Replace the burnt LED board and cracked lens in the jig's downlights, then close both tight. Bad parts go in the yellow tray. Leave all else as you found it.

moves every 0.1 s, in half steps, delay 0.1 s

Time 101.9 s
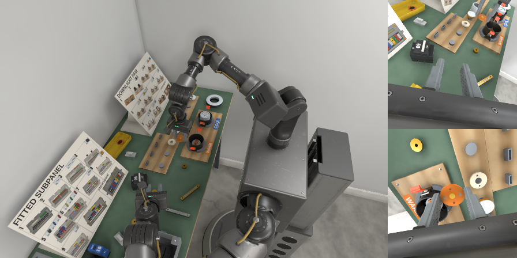C548 R484738448499600500406499534041e510644497 L457720371494554584600500507030e468681250

R587504528500486498500
R564506520500490498500
R533508511500494498500
R512504504
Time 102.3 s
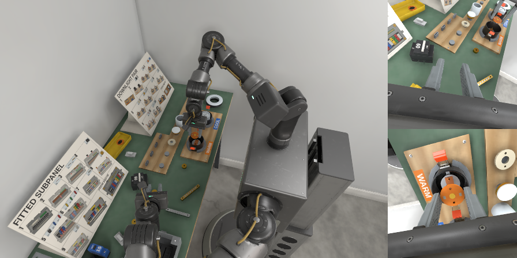C548 R497738452499600500404499527041e517645504 L457719371494554584600500507030e468681250

hold
hold
hold
hold
R502516500498500500500
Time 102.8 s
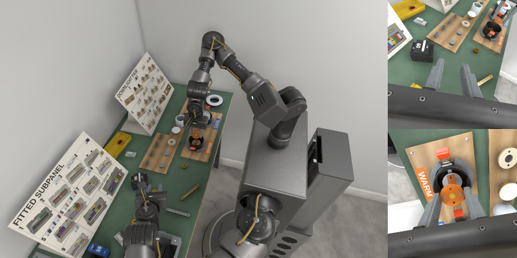C548 R497738452500600500404500527041e517645504 L457720371494554584600500507030e468681250

R500532500
R500540500
R500540500
R500536500
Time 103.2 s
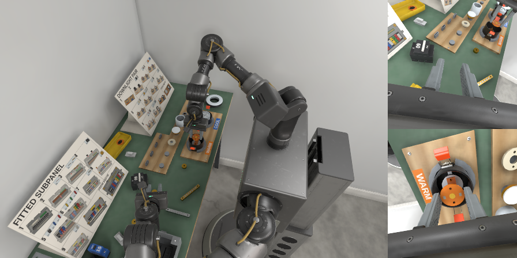C548 R497745452500600500404500527041e515651504 L457720371494554584600500507030e468681250

R500534500
R500526500
R500518500
R500514500
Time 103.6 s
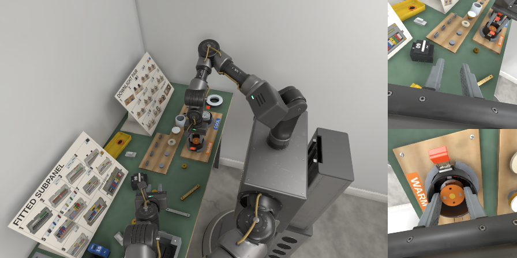C548 R497751452500600500404500527041e513655505 L457720371494554584600500507030e468681250

R502514500
hold
R500502500
hold
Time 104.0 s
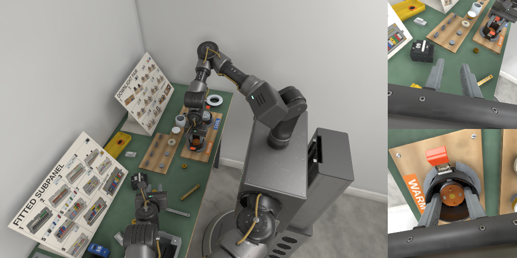C548 R497753452500600500404500527041e513657505 L457720371494554584600500507030e468681250

hold
R500502500500500500506
hold
hold
hold
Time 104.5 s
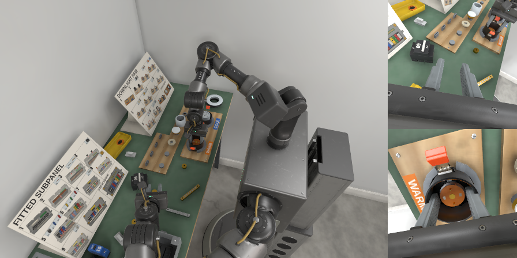C548 R497753452500600500404500527047e513657504 L457720371494554584600500507030e468681250

R500492500
R500480500e505476497
R500468500
R500462500
R492450501
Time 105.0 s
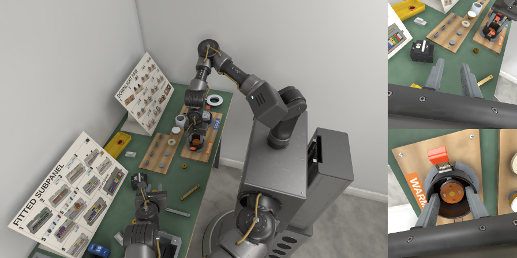C548 R497749452500600500404500527047e514652504 L457720371494554584600500507030e468681250

R475438504
R446444506
R412466509500502500500
R389488509500502500506e469496467
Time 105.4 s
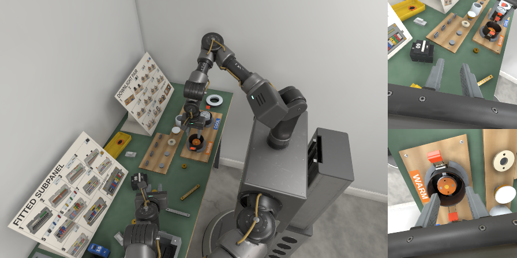C548 R490738453500600499404500527047e515645503 L457719371494554584600500507030e468681250

R381500510e460502459
R397506510
R426512509
R457514505
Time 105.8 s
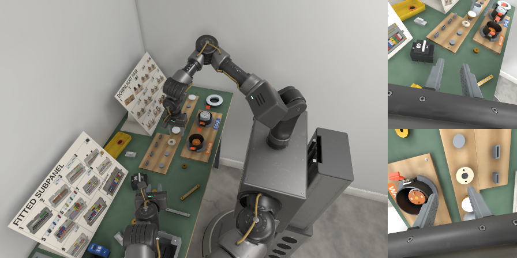C548 R468738455500600499404501528053e508647495 L457720371494554584600500507030e468681250

hold
R496502501
R500500500
hold
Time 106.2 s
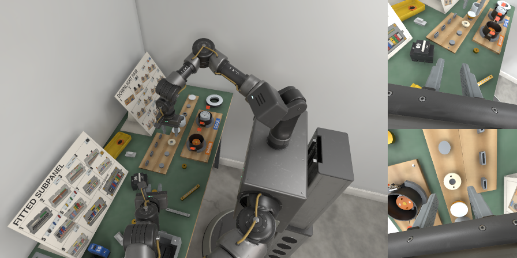C548 R465739455500600499404500527053e507648494 L457720371494554584600500507030e468681250

hold
R500518500
R500536500
R500552500
R500556500
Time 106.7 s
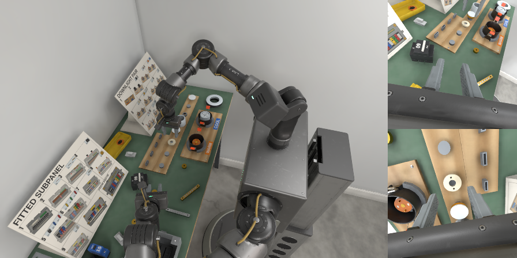C548 R465744455500600500404500528053e505652494 L457720371494554584600500507030e468681250

R500550500502498500500
R500538500
R500530498
R502526500e496514499
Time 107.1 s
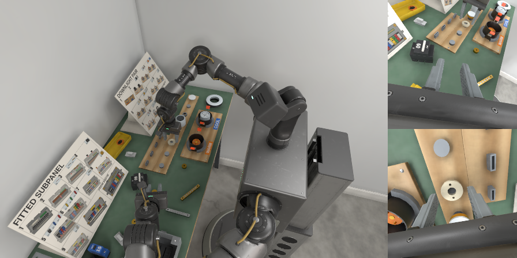C548 R464753455500600500404500527053e503658494 L457720371494554584600500507030e468681250

R500516500e498506500
Re498500498
hold
hold
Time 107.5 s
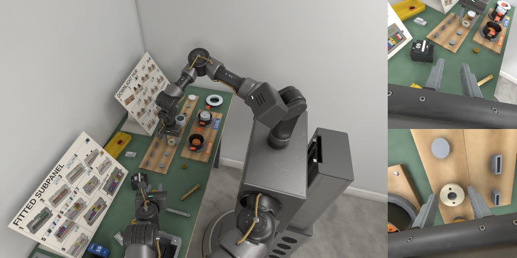C548 R464756455500600500404500527053e503659493 L457720371494554584600500507030e468681250

hold
R500500500500500500497
hold
hold
